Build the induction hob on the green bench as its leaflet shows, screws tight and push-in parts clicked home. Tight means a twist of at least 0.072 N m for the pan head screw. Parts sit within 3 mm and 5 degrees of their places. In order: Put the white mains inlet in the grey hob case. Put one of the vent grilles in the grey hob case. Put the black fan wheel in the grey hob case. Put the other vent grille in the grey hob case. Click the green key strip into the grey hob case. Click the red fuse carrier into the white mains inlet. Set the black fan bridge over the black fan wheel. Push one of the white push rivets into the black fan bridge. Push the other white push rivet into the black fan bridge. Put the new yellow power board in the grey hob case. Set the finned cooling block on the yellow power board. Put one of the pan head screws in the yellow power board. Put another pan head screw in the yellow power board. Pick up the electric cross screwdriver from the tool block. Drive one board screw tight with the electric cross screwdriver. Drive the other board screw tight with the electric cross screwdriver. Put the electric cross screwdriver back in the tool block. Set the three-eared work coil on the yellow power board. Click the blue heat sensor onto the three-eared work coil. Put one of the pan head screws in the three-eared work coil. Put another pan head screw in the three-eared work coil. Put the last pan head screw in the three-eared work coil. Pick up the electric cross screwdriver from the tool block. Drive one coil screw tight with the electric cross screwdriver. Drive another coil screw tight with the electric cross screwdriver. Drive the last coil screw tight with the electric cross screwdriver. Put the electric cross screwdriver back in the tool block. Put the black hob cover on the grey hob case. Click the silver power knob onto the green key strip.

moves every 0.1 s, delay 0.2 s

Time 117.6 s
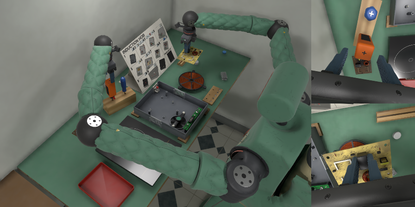C548 R545772594500600501548500588020e671730594 L437761528500600500562500421064e445705401

R484512455499502500500
R483512455499502500500
R482512455e468503503
R480512456500502500500
R477512458500502500500
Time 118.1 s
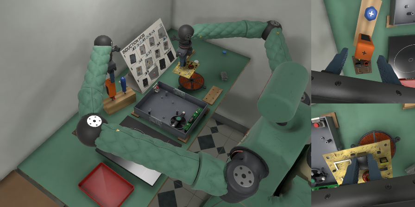C548 R537779572500600500551500586020e661732596 L437761529500600500562500421064e445705401

R476513458500502500500
R474513460
R473513462500501500500
R471514464499501500500e453507497
R470514465500502500500e453506496
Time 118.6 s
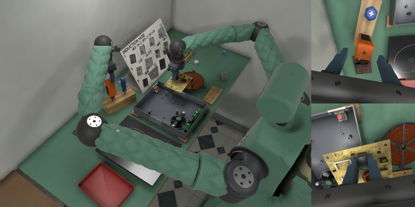C548 R524787551500600501553499585020e642735596 L437761528500600500562500421064e445705401

R468514467e453508495
R468517470e454512493
R471523476e461517493
R477529483500501500500e468520493
R487531491e482518496
